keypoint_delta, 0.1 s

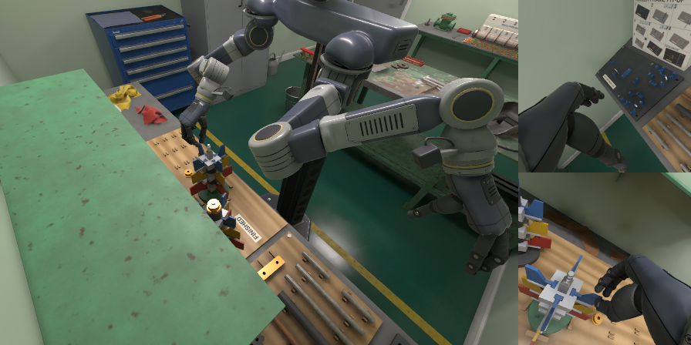R -174 551 639, 7 99 -13, -76 -3 -65, 6, tips 15 35 124, 24 56 126, 6 57 125, -10 43 56, -22 41 51. L 353 368 199, 0 100 0, -52 0 86, 96, tips 15 12 123, 21 -106 124, 4 -106 125, -13 -107 122, -28 -104 102. Base. Camera 791, 5 74 68, 100 -7 0

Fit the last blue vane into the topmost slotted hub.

R462491510522499508476499488t500485500i499516500m500516500r500498504l500498503 L500500500 B500500500
